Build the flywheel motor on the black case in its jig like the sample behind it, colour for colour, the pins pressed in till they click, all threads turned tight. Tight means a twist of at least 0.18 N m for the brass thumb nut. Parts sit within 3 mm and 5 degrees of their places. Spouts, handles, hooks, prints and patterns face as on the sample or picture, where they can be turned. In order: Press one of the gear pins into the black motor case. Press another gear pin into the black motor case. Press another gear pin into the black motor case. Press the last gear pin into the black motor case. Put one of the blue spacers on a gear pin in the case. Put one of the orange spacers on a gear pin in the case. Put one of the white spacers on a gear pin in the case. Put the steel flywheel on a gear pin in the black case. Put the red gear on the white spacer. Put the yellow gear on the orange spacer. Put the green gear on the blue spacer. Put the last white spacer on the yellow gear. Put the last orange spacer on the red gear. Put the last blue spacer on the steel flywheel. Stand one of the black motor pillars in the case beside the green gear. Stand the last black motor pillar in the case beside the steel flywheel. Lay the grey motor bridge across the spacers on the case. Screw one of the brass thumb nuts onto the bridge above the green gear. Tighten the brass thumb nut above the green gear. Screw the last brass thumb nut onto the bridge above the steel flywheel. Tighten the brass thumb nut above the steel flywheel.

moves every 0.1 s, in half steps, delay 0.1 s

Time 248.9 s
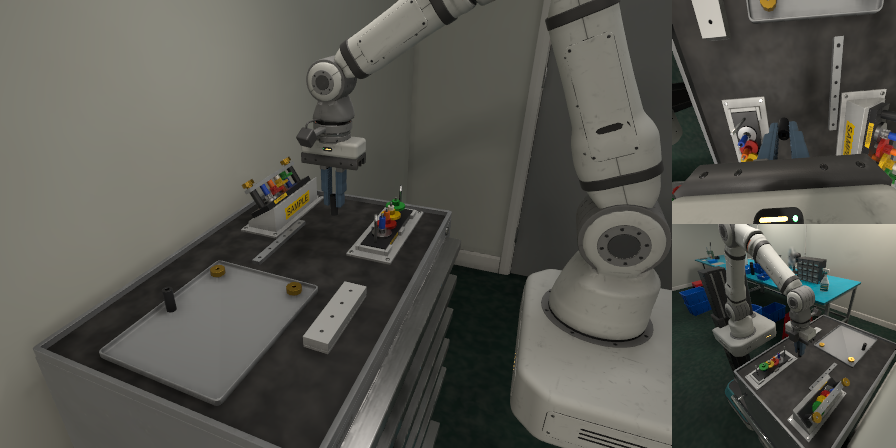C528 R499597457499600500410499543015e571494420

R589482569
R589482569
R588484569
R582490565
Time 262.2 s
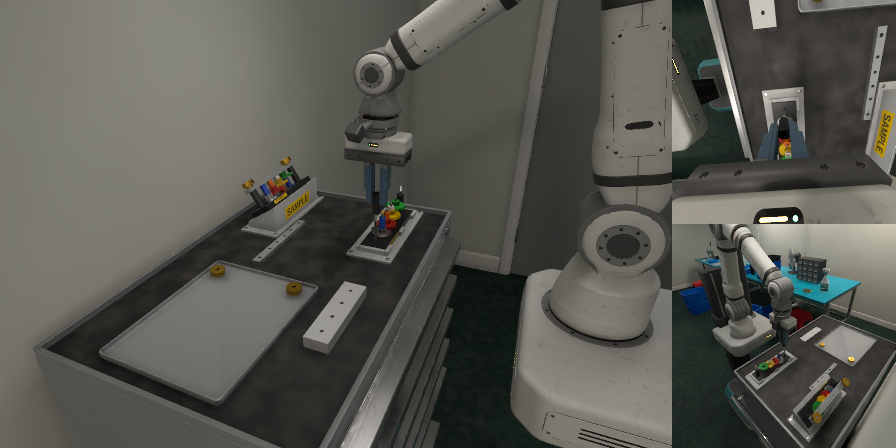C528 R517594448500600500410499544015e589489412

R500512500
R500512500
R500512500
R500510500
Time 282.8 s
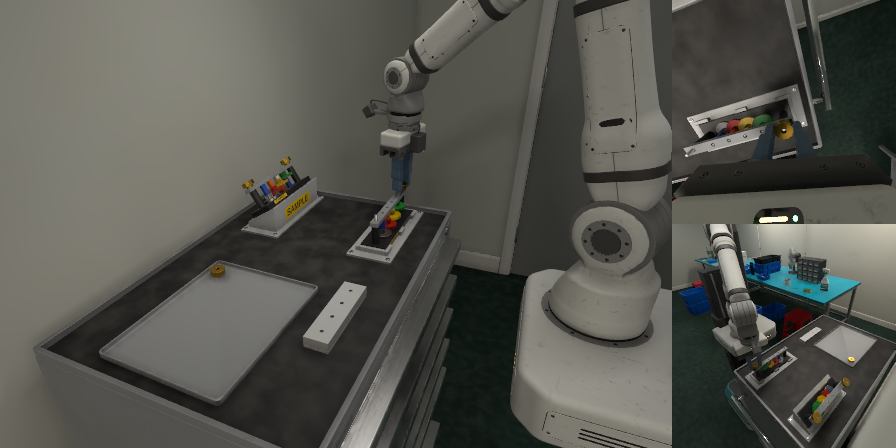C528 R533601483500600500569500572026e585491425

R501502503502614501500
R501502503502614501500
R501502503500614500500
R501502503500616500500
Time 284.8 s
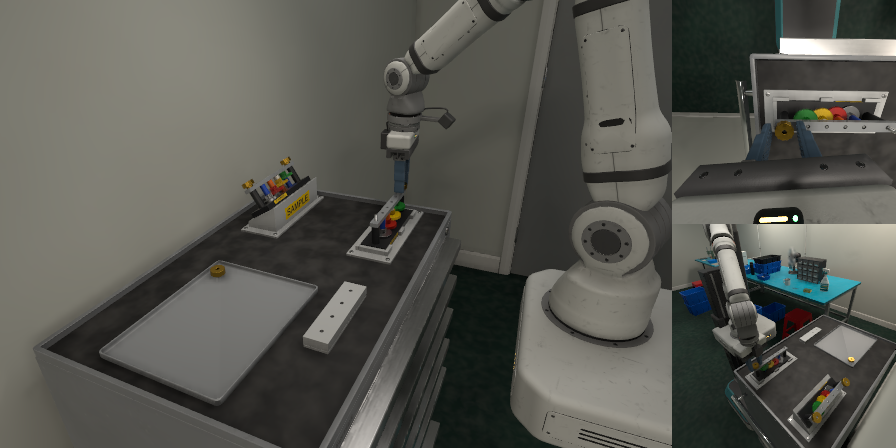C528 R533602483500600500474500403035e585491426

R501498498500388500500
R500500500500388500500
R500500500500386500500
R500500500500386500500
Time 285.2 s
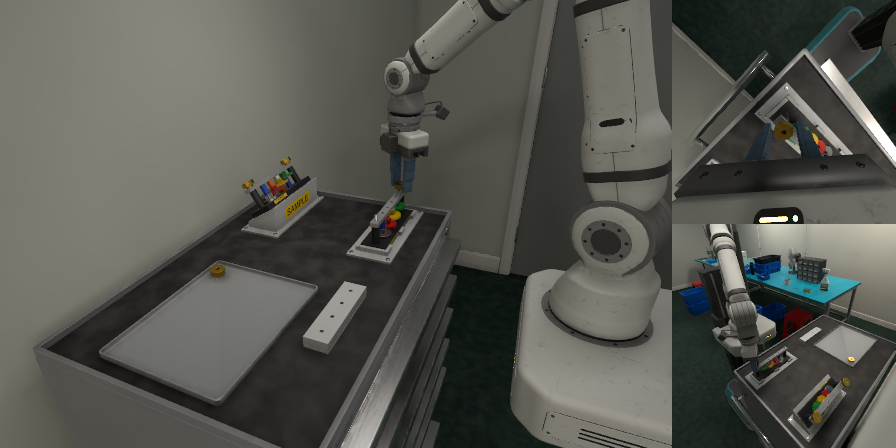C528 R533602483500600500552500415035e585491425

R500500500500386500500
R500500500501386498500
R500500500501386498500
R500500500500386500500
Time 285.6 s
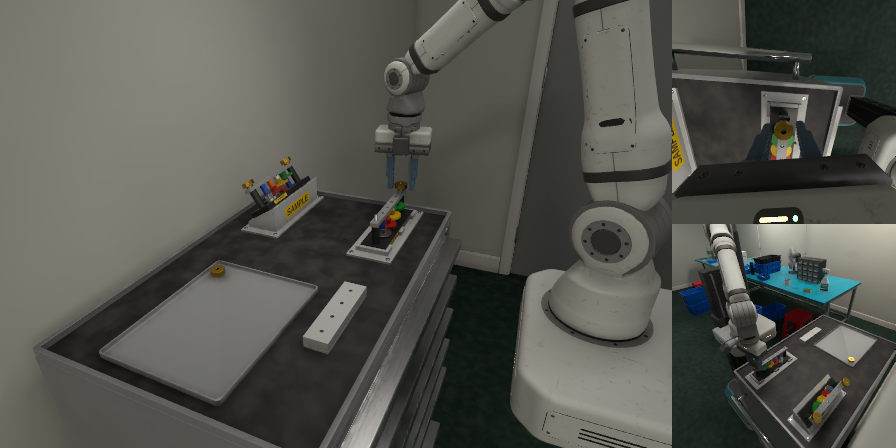C528 R533602483500600500598500482035e585491426

R500500500500388500500
R502500501500388500500
R500500500500386500500
R500500500500386500500
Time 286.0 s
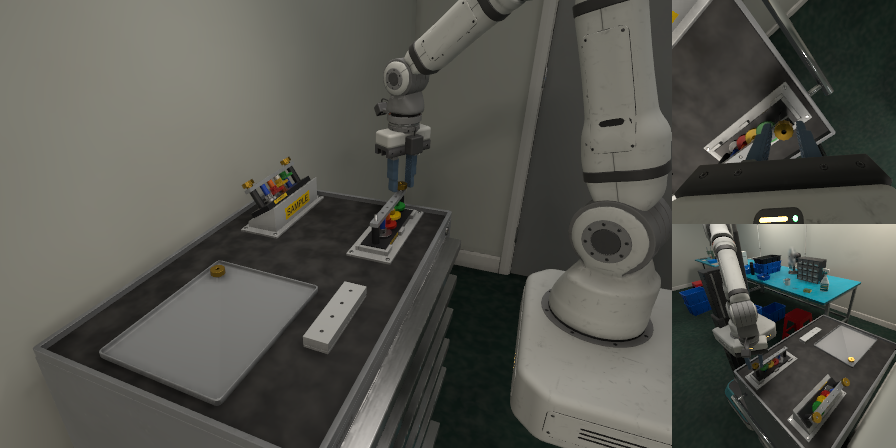C528 R533602483500600501580500560035e585491426

R500500500500386500500
R500500500500386500500
R500498500500386500500
R500498500501388498500
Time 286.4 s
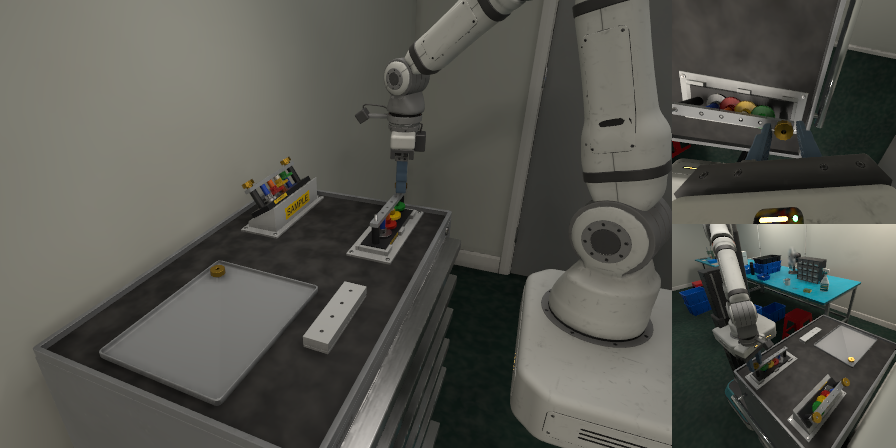C528 R533602483500600500509500600035e585491426

R500500500501388498500
R500500500500386500500
R500500500500386500500
R500500500500386500500
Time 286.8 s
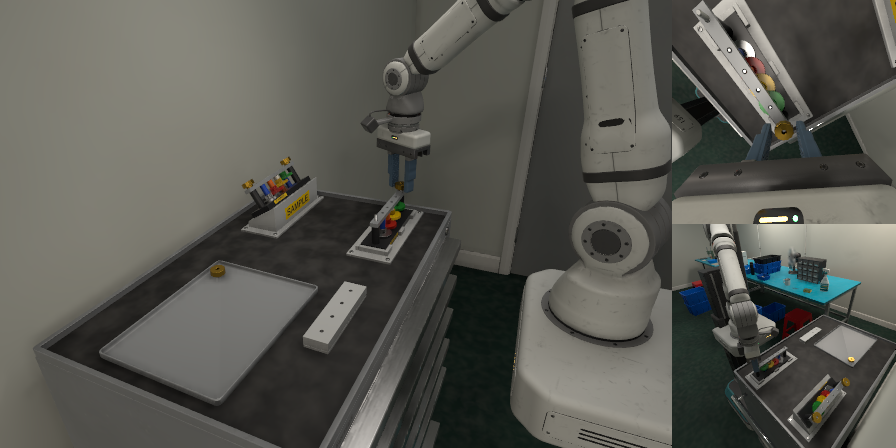C528 R533602483500600500432500573035e585491426

R500500500500386500500
R500500500500388500500
R502498501500396500500
R500498500500410500500
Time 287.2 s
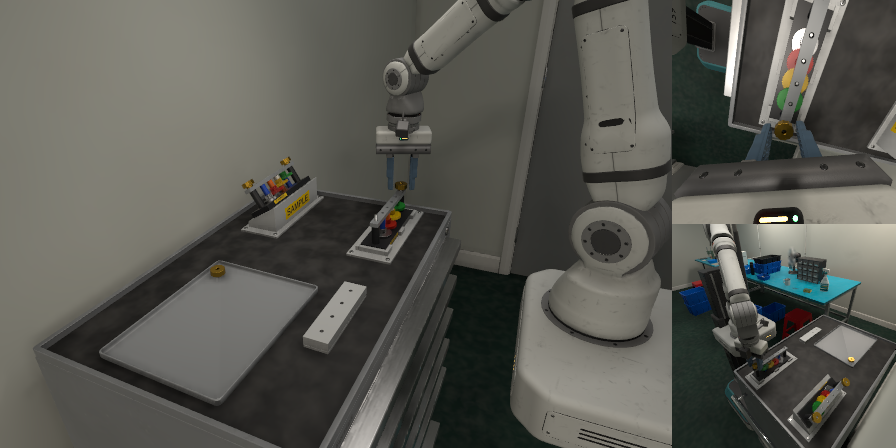C528 R533602483500600500400500499035e585491426

R500500500500444500500
hold
hold
hold
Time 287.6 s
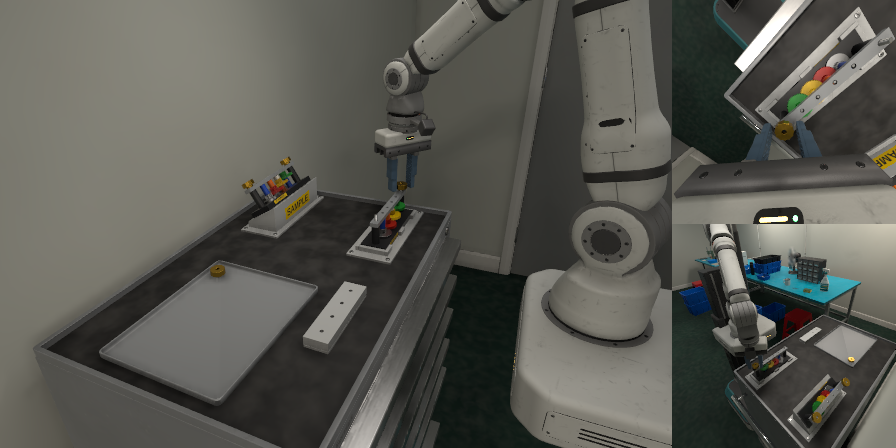C528 R533602483500600501410500457035e585491426

R500500500500500500466
hold
hold
hold
hold
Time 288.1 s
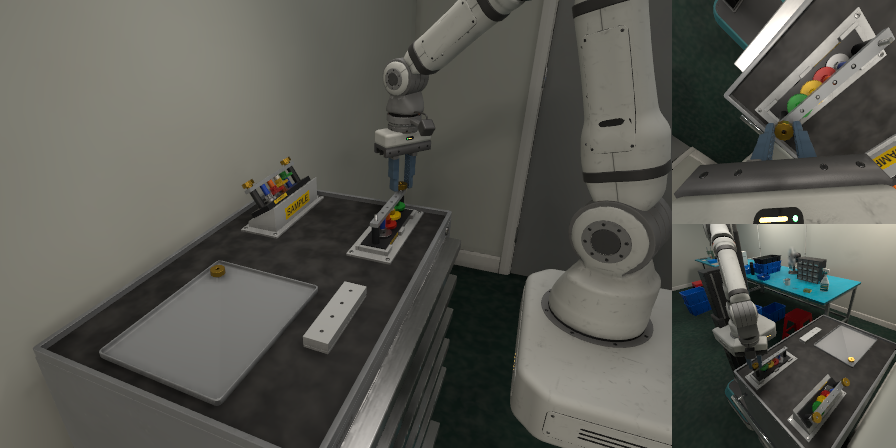C528 R533602483500600501410500457026e585491426

hold
R502500501500520500500
R502500501500556500500
R500500500500588500500
R500500500500604500500
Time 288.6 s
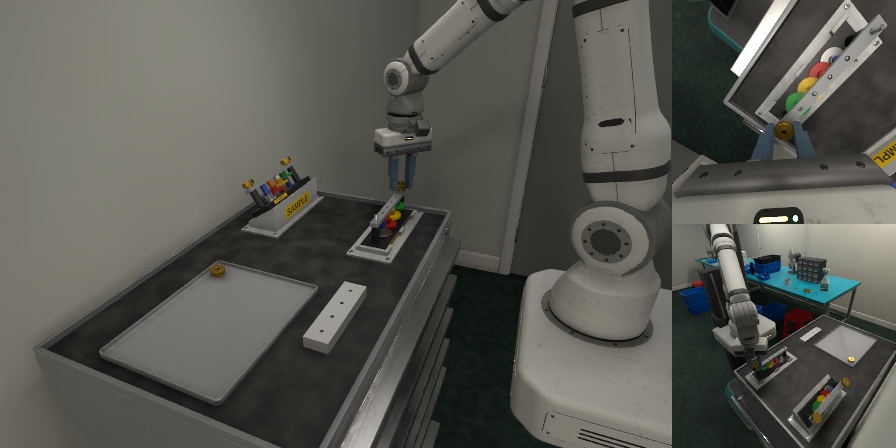C528 R533602483500600500403500474025e585491426

R502500501500612500500
R502500501500614500500
R502500501502614501500
R502500501502614501500
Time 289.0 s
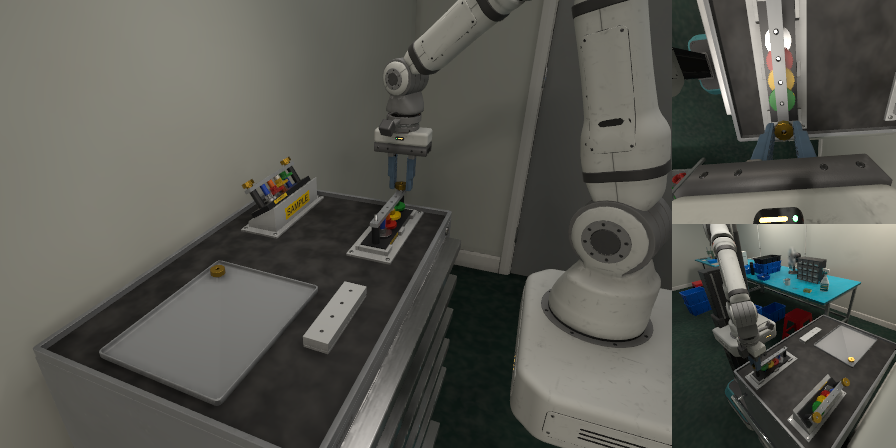C528 R533602483500600500414500551025e585491426

R500500500500614500500
R500500500500612500500
R500500500500612500500
R502500501500614500500
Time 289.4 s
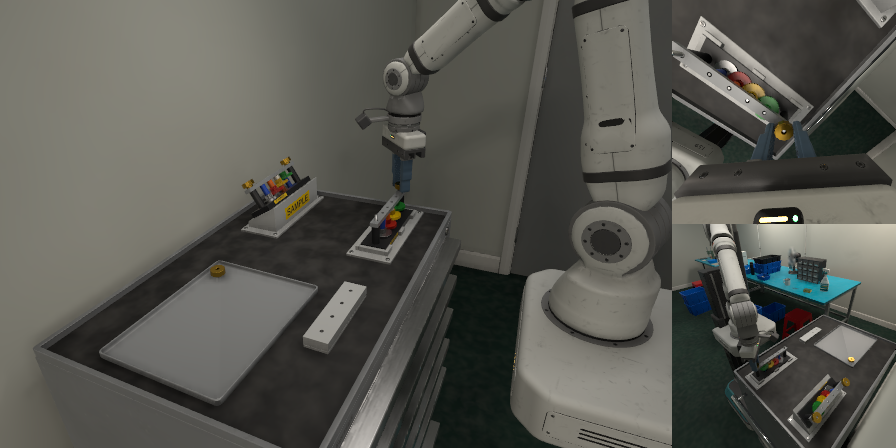C528 R533602483500600500480500598025e585491426

R500500500502614501500
R500500500502614501500
R502500501500614500500
R502500501500614500500
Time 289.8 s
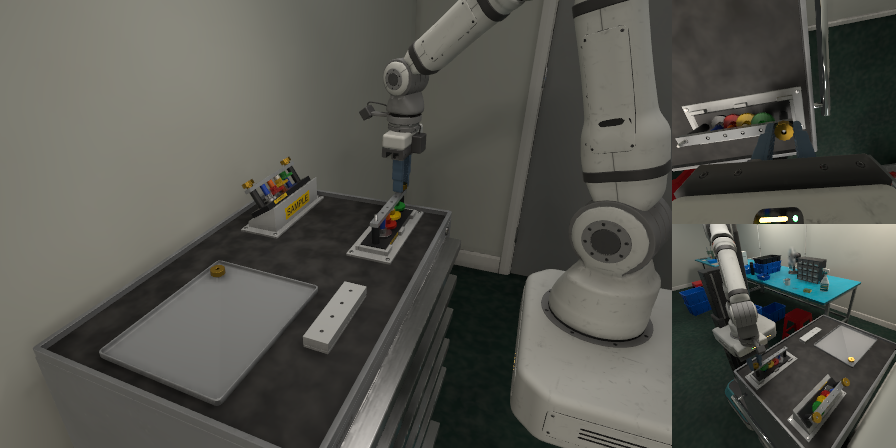C528 R533602483500600500559500581025e585491426

R502500501500614500500
R502500501500614500500
R500500500500614500500
R500500500500614500500
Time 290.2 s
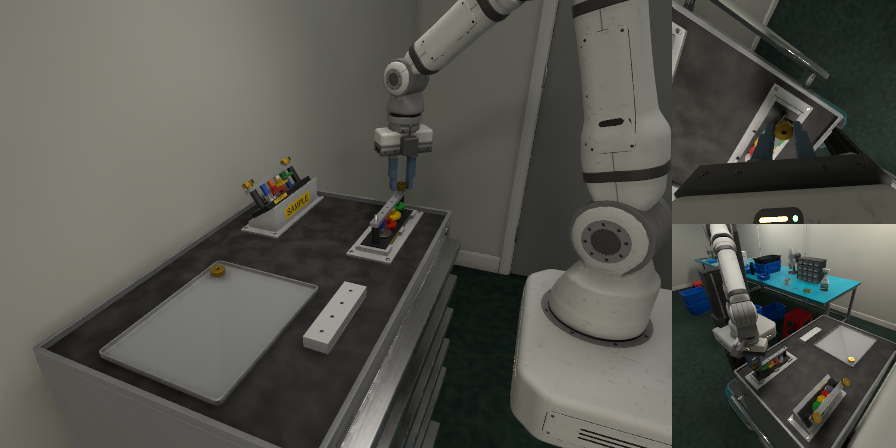C528 R533602483500600500599500510025e585491426

R500500500500614500500
R502500501500612500500
R502500501500612500500
R500500500500614500500
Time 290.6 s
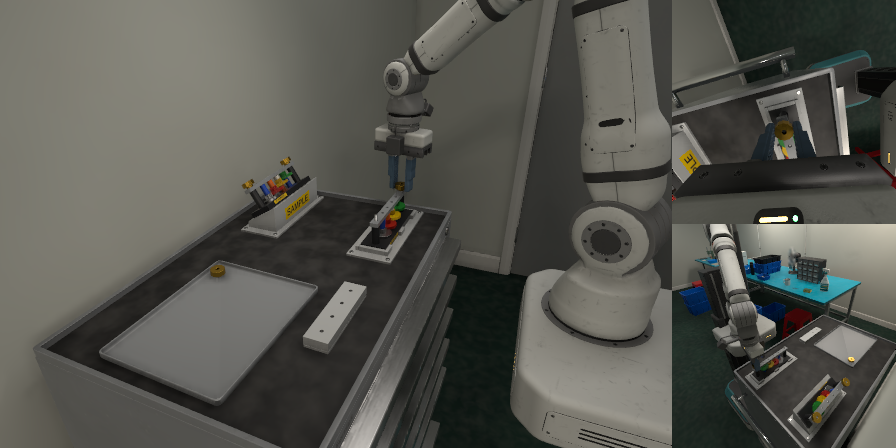C528 R533602483500600500575500433025e585491426

R500500500500614500500
R500500500500614500500
R502500501500610500500
R502500501500602500500
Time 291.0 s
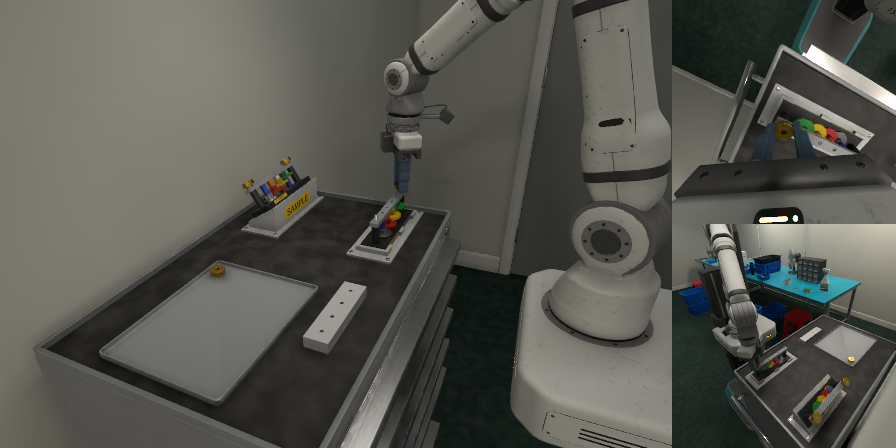C528 R533602483500600500501500400025e585491426

R500500500500574500510
R500500500500536500509
hold
hold
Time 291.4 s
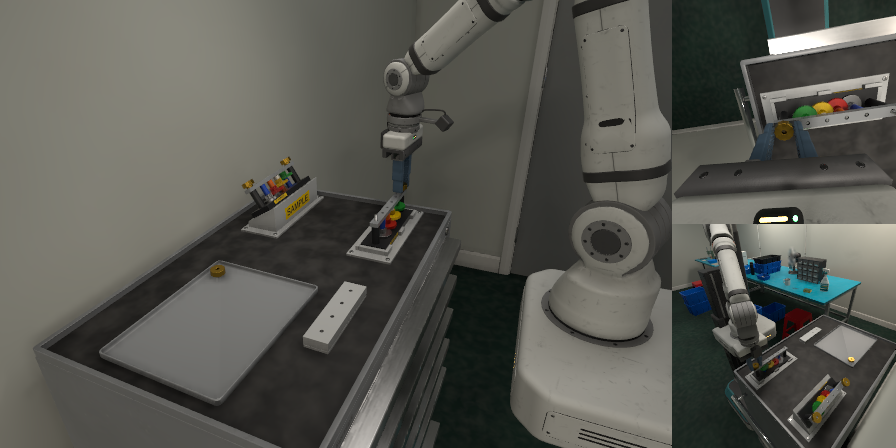C528 R533602483500600500449500414032e585491426

R500500500500478500500
R502500501500444500500
R500500500500414500500
R500500500500396500500
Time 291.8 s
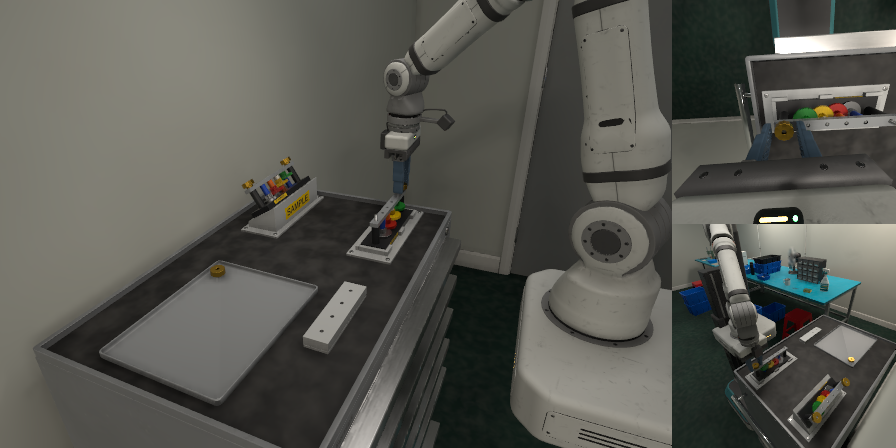C528 R533602483500600500466500406034e585491426

R500500500500388500500
R500498500500386500500
R500498500500386500500
R500500500500386500500
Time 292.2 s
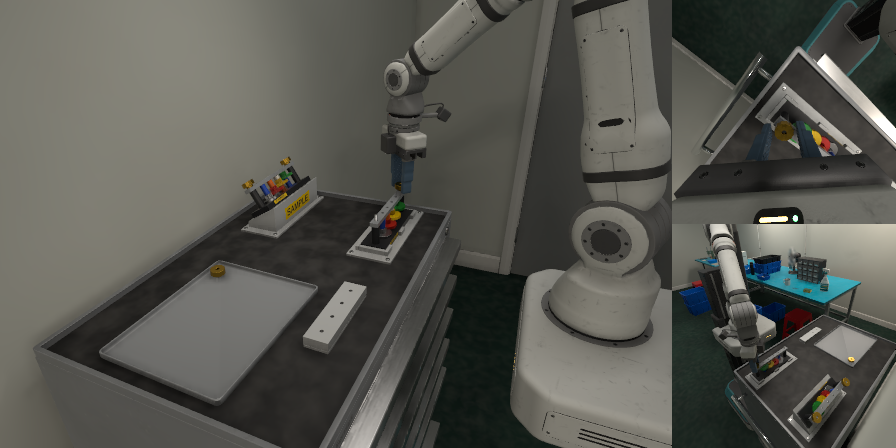C528 R533602483500600500543500410034e585491426

R500500500500386500500
R500500500500386500500
R500500500500388500500
R500500500500388500500
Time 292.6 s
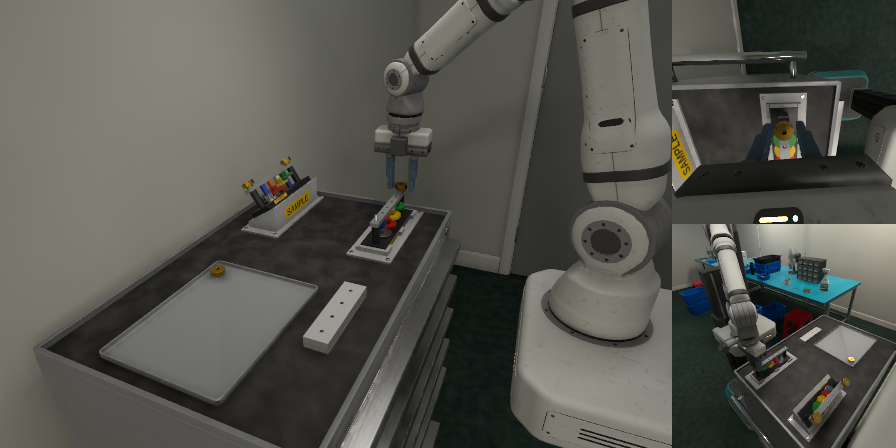C528 R533602483500600500596500472034e585491426

R500500500500386500500
R500500500500386500500
R500500500500386500500
R500500500500386500500
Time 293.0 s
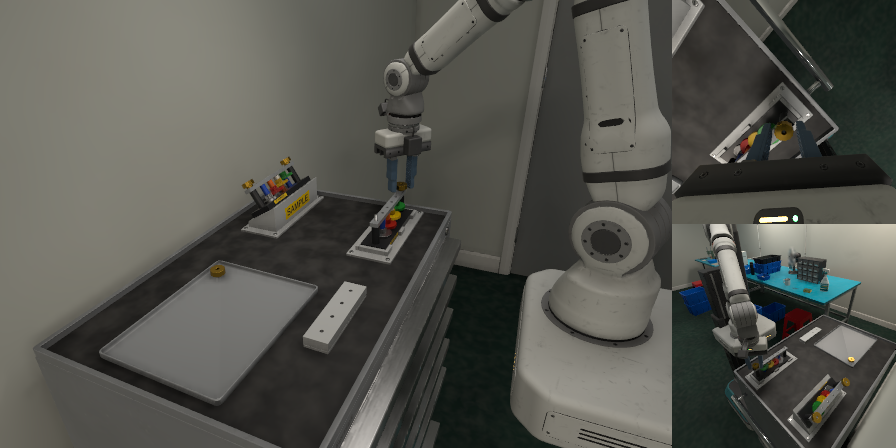C528 R533602483500600500586500552034e585491426

R502498501500386500500
R502498501502386501500
R500500500502388501500
R501500498501388498500
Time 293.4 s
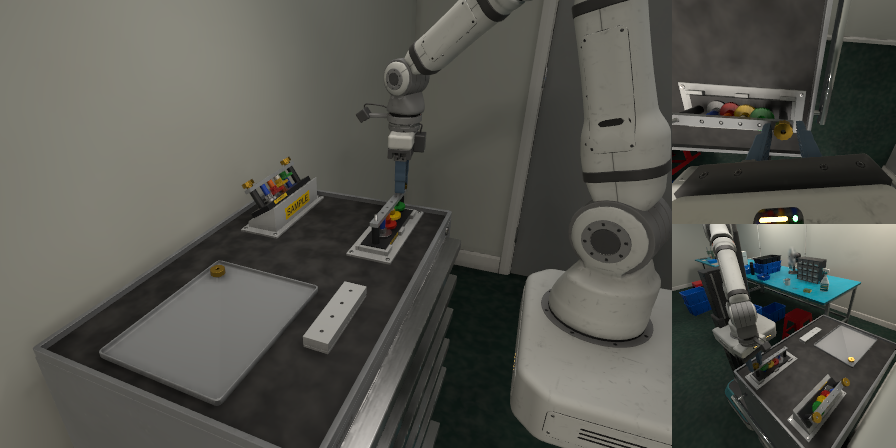C528 R534602483500600500519500598034e585491426

R500500500501386498500
R500500500500386500500
R500500500500386500500
R500500500500386500500
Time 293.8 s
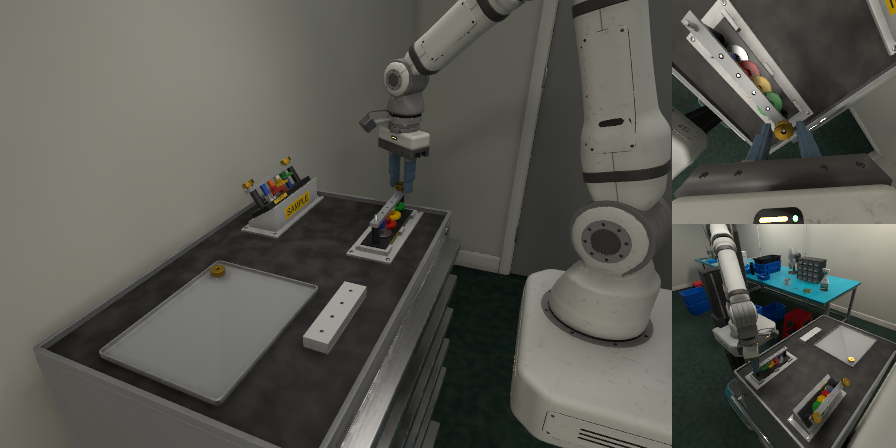C528 R533602483500600501440500580034e585491426

R500500500500386500500
R500500500500388500500
R500498500500392500500
R500498500500398500500
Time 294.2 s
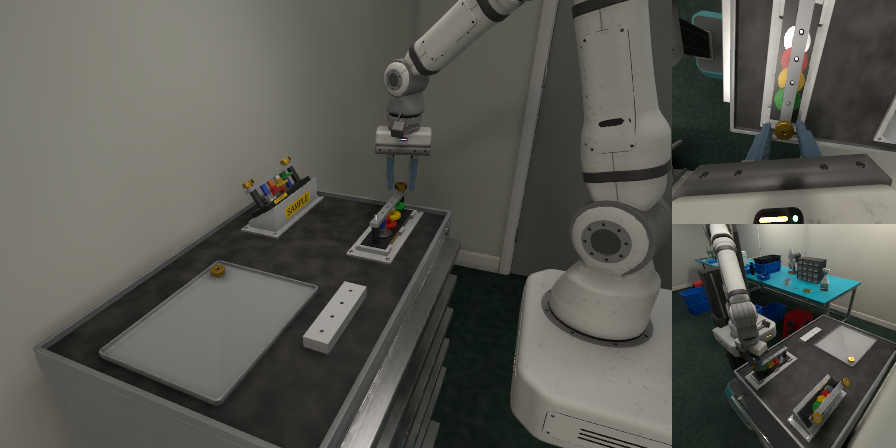C528 R533602483500600500400500510034e585491426

R500500500500426500500
R500500500500464500500
hold
hold
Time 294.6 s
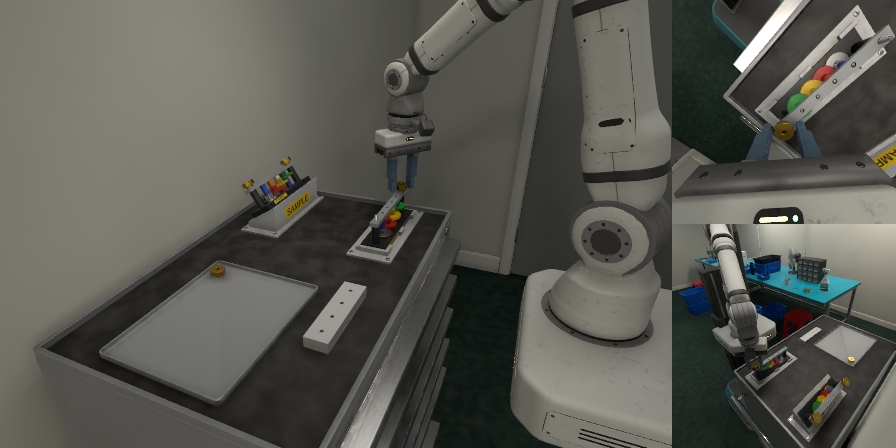C528 R533602483500600500410500457034e585491426

R500500500500500500466
hold
hold
hold
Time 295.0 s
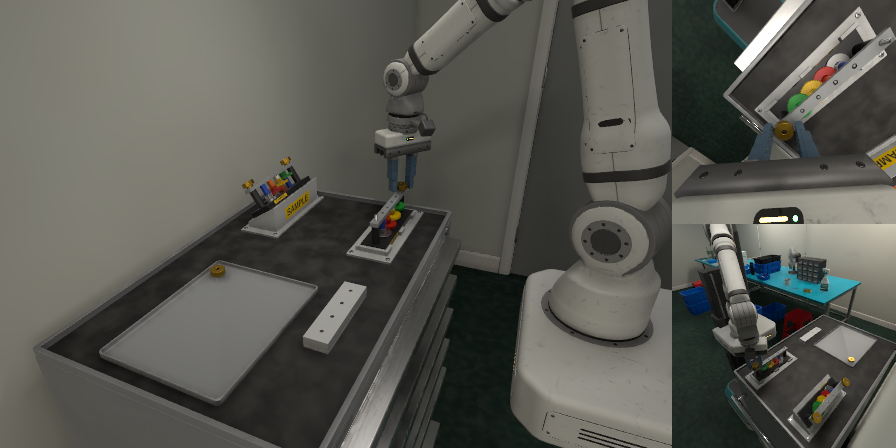C528 R533602483500600500410500457027e585491426

hold
hold
R502500501500506500500
R502500501500538500500
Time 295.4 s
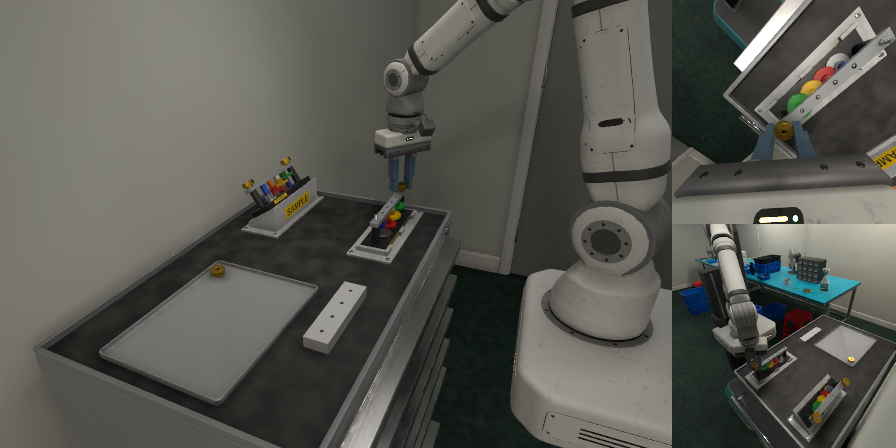C528 R533602483500600500410500457025e585491426

R502500501500574500500
R502500501500598500500
R500500500500608500500
R500500500500612500500
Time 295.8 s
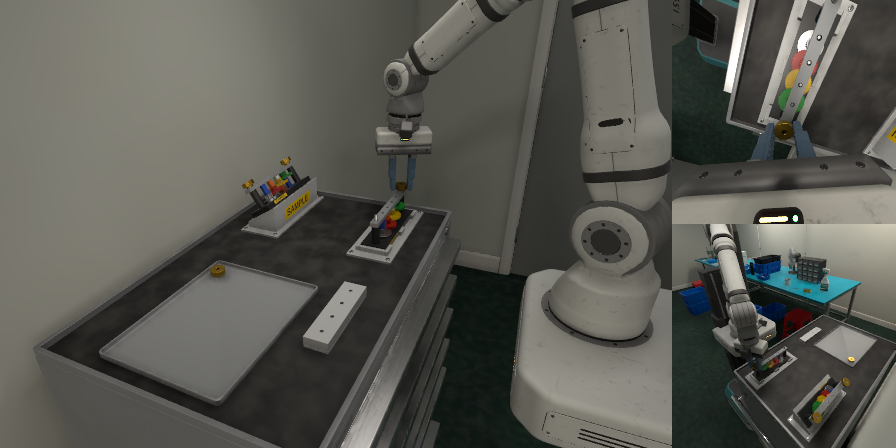C528 R533602483500600500401500512025e585491426

R500500500500614500500
R500500500500614500500
R500500500500614500500
R500500500500614500500
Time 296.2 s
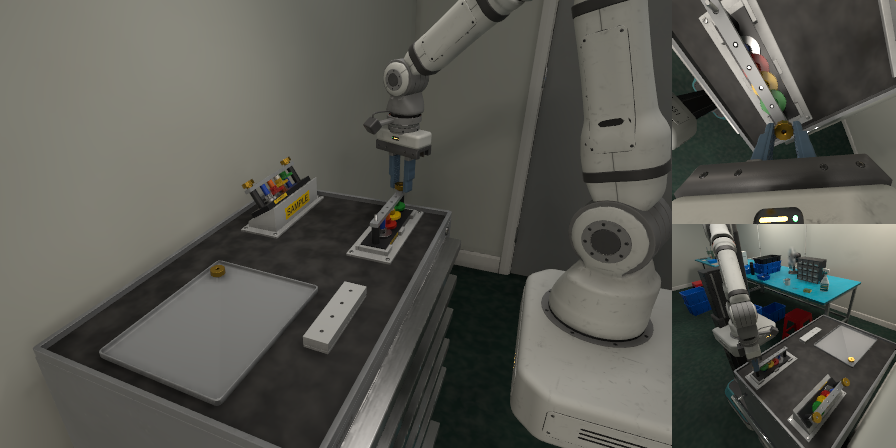C528 R533602483500600500442500581025e585491426

R500500500500614500500
R500500500500614500500
R500500500500614500500
R500500500500614500500
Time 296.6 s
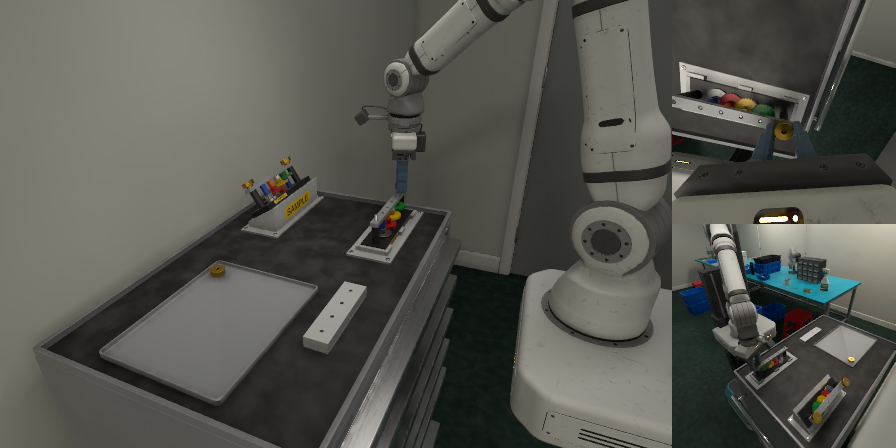C528 R533602483500600500522500598025e585491426

R500500500500614500500
R500500500500614500500
R500500500500614500500
R499500502500612500500
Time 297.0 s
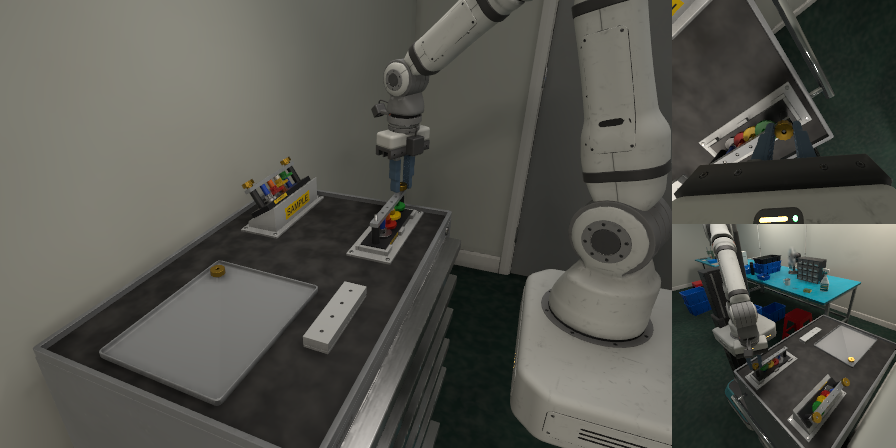C528 R533602483500600500587500549025e585491426

R501500503500612500500
R501500503500614500500
R502500501500614500500
R502500501500614500500
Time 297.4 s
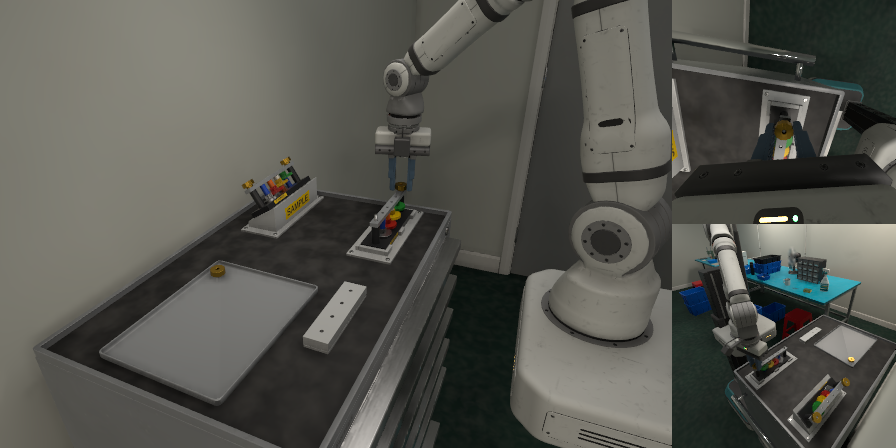C528 R533602483500600500595500469025e585491426

R502500501500614500500
R502500501500614500500
R502500501500614500500
R502500501500614500500
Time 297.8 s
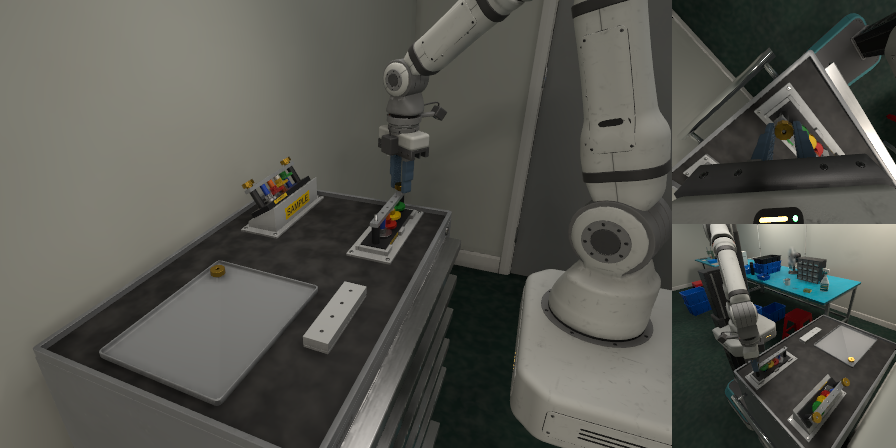C528 R533602483500600500541500409025e585491426

R502500501500612500500
R502500501500604500500
R502500501500592500510
R502500501500556500509
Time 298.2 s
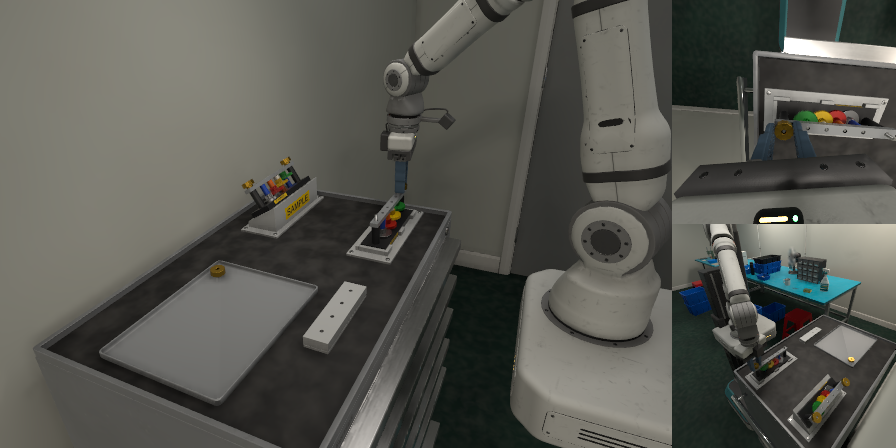C528 R533602483500600500465500407025e585491426

R502500501500520500500
hold
R500500500500494500500
R500500500500462500500
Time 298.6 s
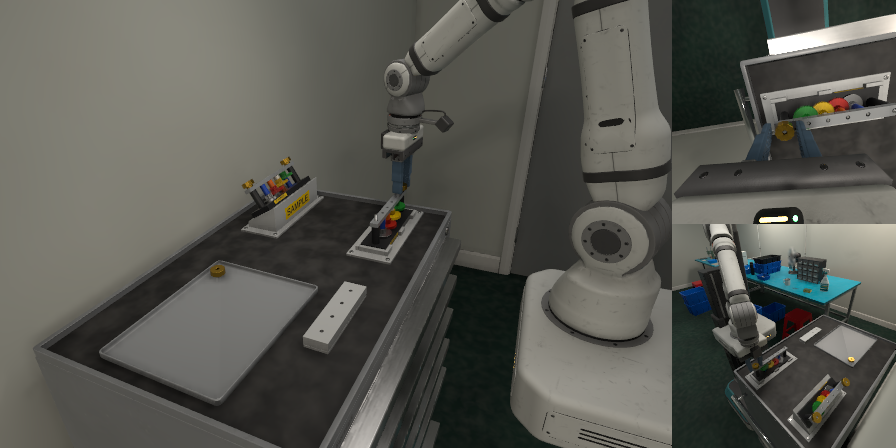C528 R534602483500600500450500414034e585491426

R500500500500426500500
R500500500500402500500
R500500500500392500500
R500500500500388500500
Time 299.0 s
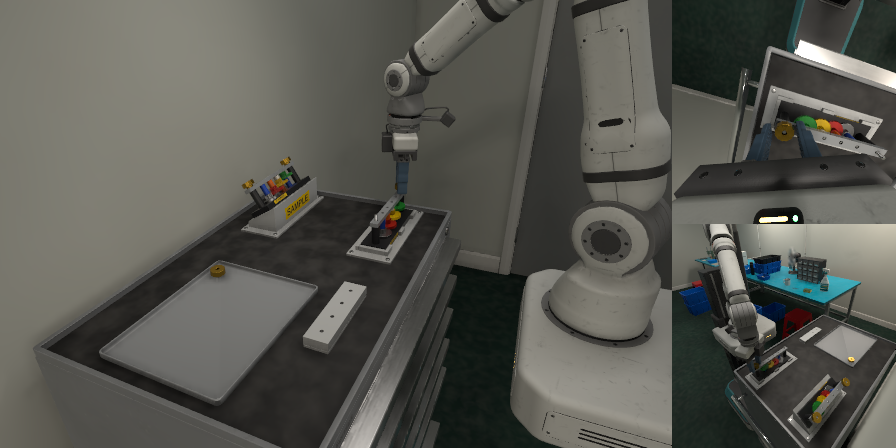C528 R534602483500600500503500400034e585491426

R500500500500386500500
R500498500500386500500
R500498500500386500500
R500500500500386500500
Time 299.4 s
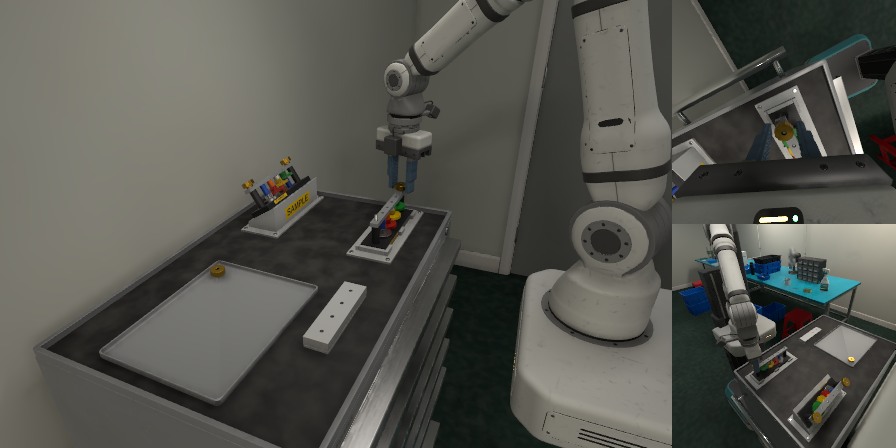C528 R533602483500600500576500435034e585491426

R500500500500388500500
R500500500500388500500
R501500498500386500500
R501500498500386500500
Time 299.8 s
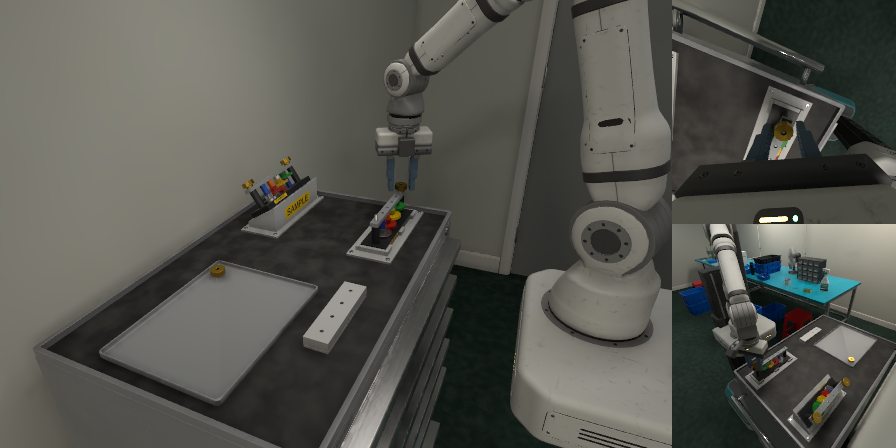C528 R533602483500600500599500512034e585491426

R500500500500386500500
R500500500502386501500
R500500500502386501500
R500498500501386498500
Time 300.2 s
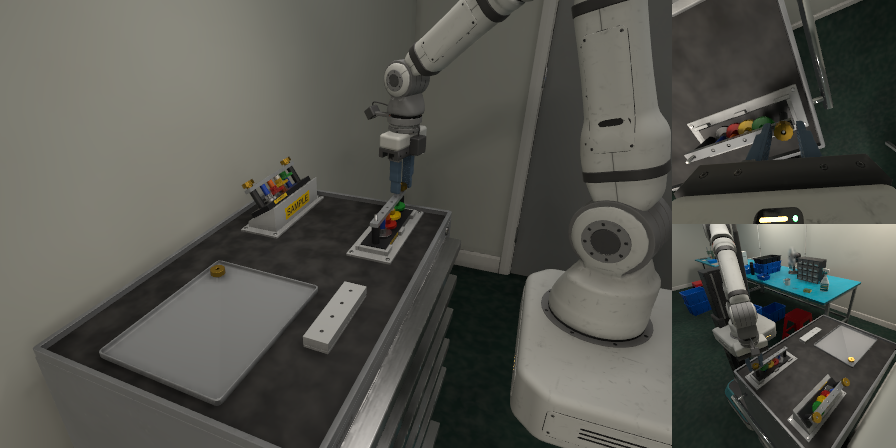C528 R534603483499600501557500582034e585491426

R500498500501388498500
R500500500500388500500
R500500500500386500500
R500500500500386500500
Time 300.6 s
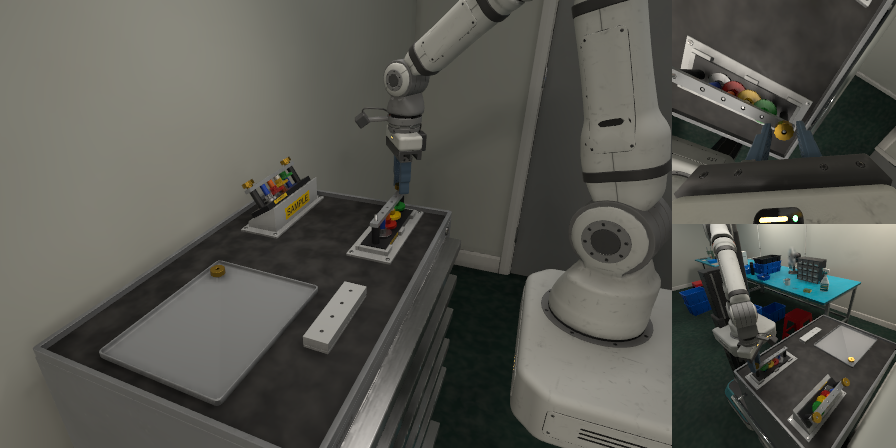C528 R533602483500600500478499598034e585491426

R500500500500386500500
R500500500500386500500
R500500500500386500500
R500500500500388500500
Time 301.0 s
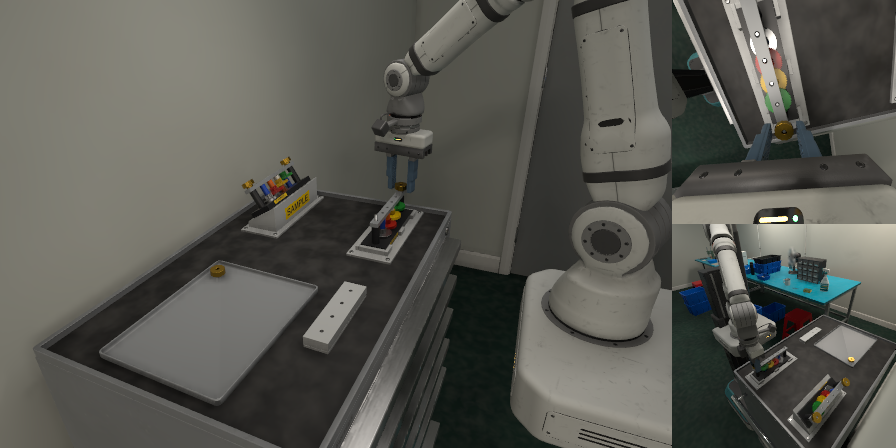C528 R533602483500600500413500549034e585491426

R500500500500388500500
R502498501502394501500
R500498500502408501500
R500500500500446500500
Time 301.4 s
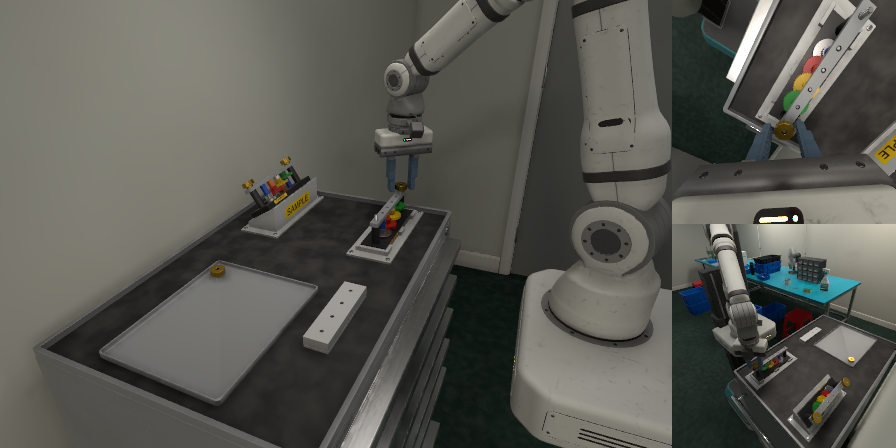C528 R534602483500600501404500472034e585491426

R500500500500480500500
hold
hold
R500500500500500500466
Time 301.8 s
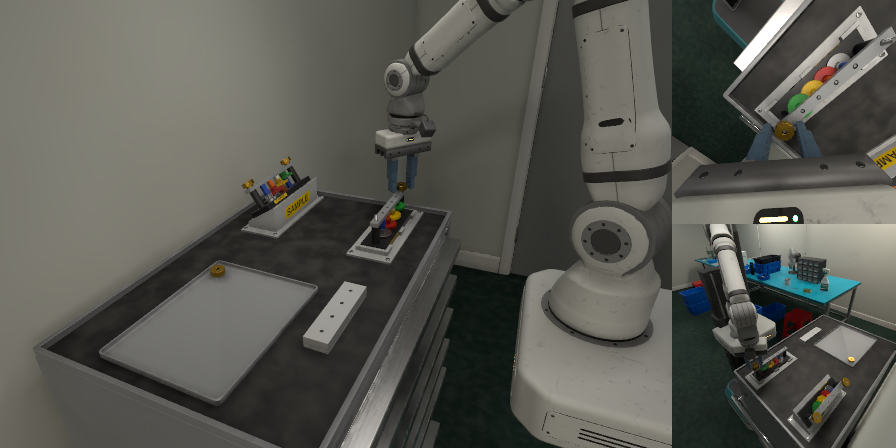C528 R534602483500600501410500457034e585491426

hold
hold
hold
hold
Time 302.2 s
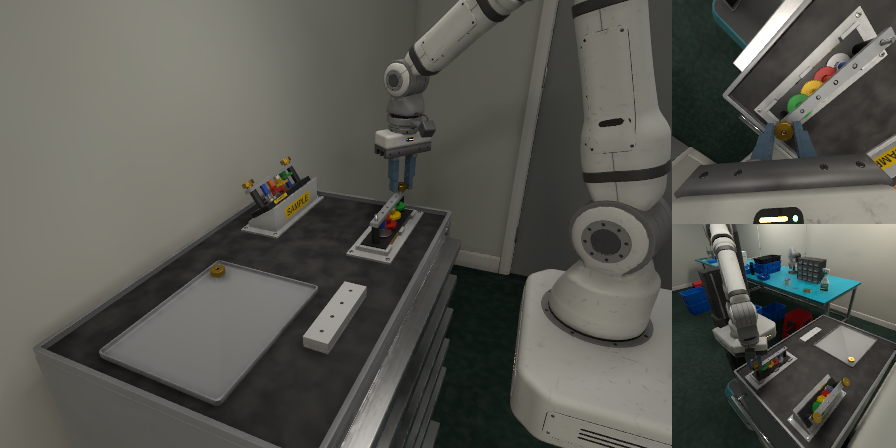C528 R533602483500600501410500457026e585491426

hold
R502500501500508500500
R502500501500538500500
R502500501500574500500
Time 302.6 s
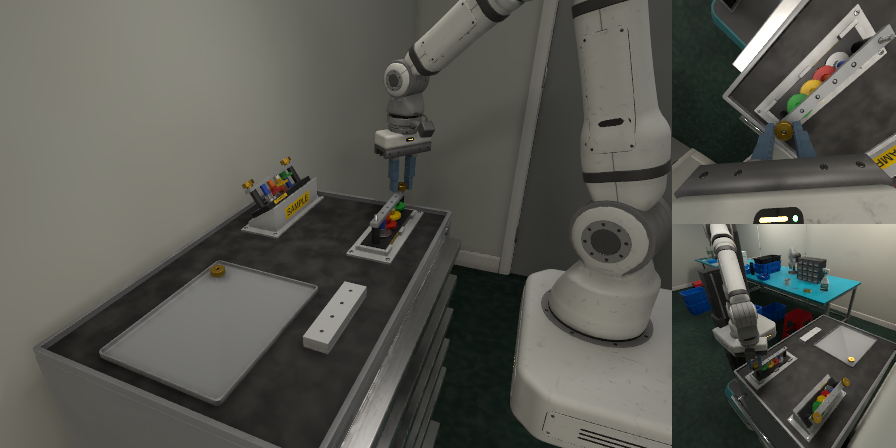C528 R533602483500600501408500462026e585491426

R502500501500598500500
R500500500500610500500
R500500500500614500500
R500500500500614500500
